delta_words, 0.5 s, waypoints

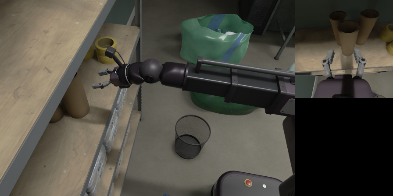R -156 560 534, -90 40 20, 22 0 98, 49. Camera 1743, 1 77 63, 100 -2 0

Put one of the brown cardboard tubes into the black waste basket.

R left 8 away 28 cw 2
